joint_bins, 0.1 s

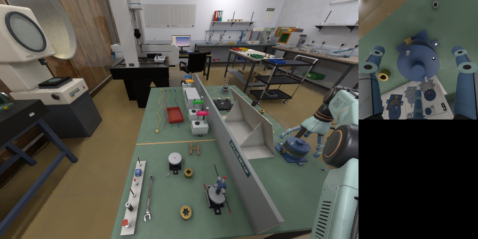R joints 44 43 46 8 84 -167, 462 -432 103, -1 1 -100, -54 84 1, 142, tips 0 -82 147, 71 41 147, -70 40 147. Torso joints 158. Base. Camera 68 207 571, 79 -3 -62, -3 -100 0

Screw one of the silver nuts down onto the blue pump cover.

128 128 127 128 129 128 255 128 133 128 124 126 128 132 126 128 128 128 128 128
